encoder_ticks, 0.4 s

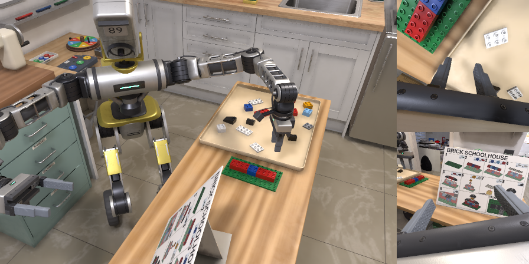R joints 93 46 -86 48 -10 66 -101, 640 -246 213, 40 91 -7, 87 -36 33, 110. L joints 122 62 -119 75 -76 94 -97, 475 448 77, 1 0 -100, -96 28 -1, 42. Torso joints 230. Base. Camera 1235 -91 818, -75 25 -61, 31 95 1
3111,2574,1067,2590,1936,2796,904,110,3441,2750,695,2898,1182,3114,946,42,230,0,0,2048

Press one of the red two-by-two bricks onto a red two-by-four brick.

3111,2574,1067,2592,1935,2795,905,110,3530,2930,692,2978,1096,3199,1175,42,230,0,0,2048
